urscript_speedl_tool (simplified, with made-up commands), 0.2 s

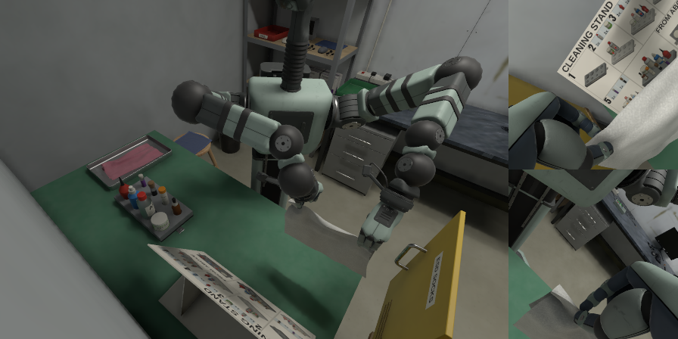R 147 512 418, 0 100 0, 64 0 76, 0, tips 13 32 104, 14 44 104, 5 38 52, -9 36 47. L 276 515 307, 1 100 -1, 64 0 77, 0, tips 13 -31 103, 14 -43 104, 5 -38 53, -8 -36 47. Base. Camera 801, 3 68 73, 100 -4 0

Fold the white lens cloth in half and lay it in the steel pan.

right: speedl(in_tool([-0.005, 0.002, 0.000, 0.00, 0.00, 0.00]), a=5)
right: rq_move(255)
right: set_thumb([0.000, 0.000, 0.000])
right: set_index([0.000, 0.000, 0.000])
right: set_middle([0.000, 0.000, 0.000])
right: set_ring([0.000, 0.000, 0.000])
left: speedl(in_tool([-0.004, 0.003, 0.001, 0.00, 0.00, 0.00]), a=5)
left: rq_move(255)
left: set_thumb([0.000, 0.000, 0.000])
left: set_index([0.000, 0.000, 0.000])
left: set_middle([0.000, 0.000, 0.000])
left: set_ring([0.000, 0.000, 0.000])
set_base([-0.006, -0.017, -0.07])
